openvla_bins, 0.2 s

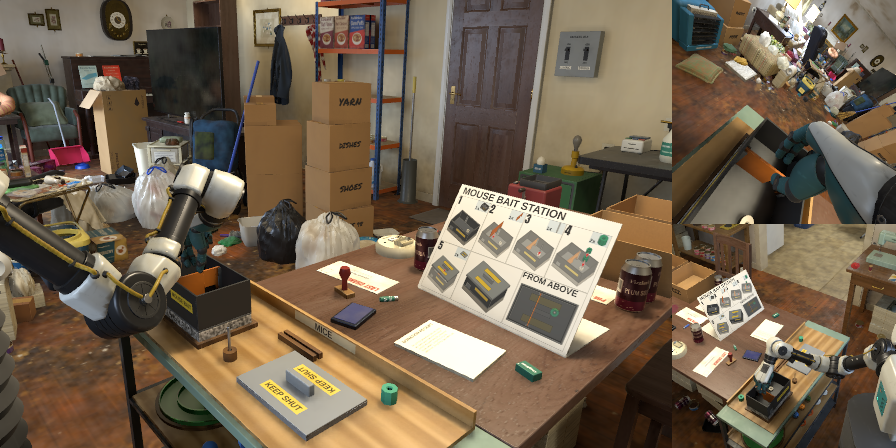R -319 91 1177, -4 93 36, -71 -28 64, 21, tips 16 29 124, 24 65 125, 6 65 126, -10 41 65, -21 40 58. Base. Camera 600, 1 -95 -32

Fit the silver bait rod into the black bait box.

128 121 126 128 128 128 57 128 128 128 128 128 128 128 128 128 128 127 129 128 128 128 128 128 128
